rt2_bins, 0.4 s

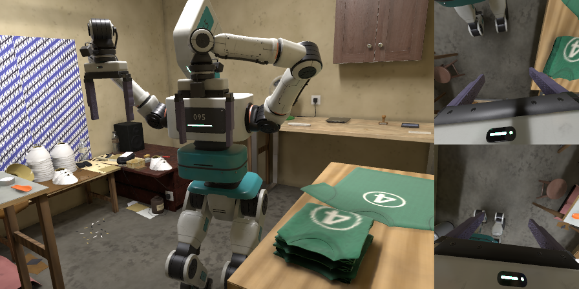R 399 -186 1081, 0 0 -100, 0 -100 0, 128. L 417 142 1024, 0 0 -100, 0 100 0, 128. Base. Camera 1147 471 1212, -90 -36 -24, -37 93 -4

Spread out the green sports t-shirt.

0 129 129 128 128 128 128 0 127 129 128 128 128 128 0 131 128 173
